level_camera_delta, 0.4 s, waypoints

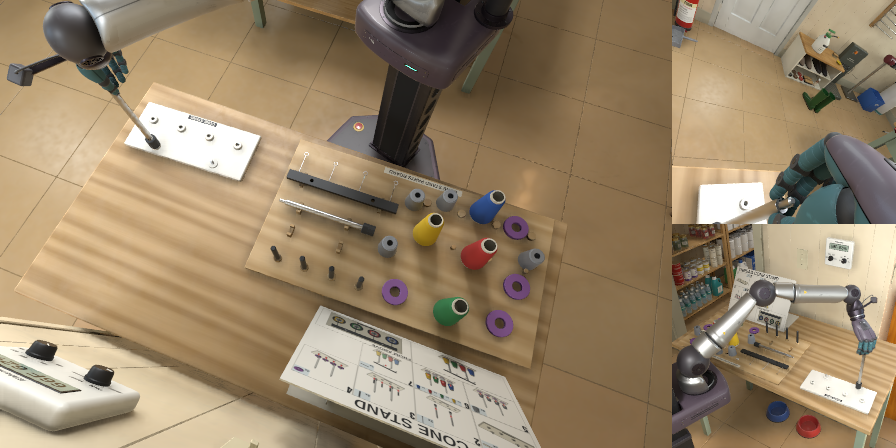R -435 632 513, 0 100 0, -61 0 79, 4, tips 12 35 124, 21 58 125, 4 51 125, -13 51 122, -27 52 109. Base. Camera 871, 2 94 34, 100 -2 0

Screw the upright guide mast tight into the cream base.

R500499500500462500510t500496500i500505500m500505500r500505500l500505500 B500500500
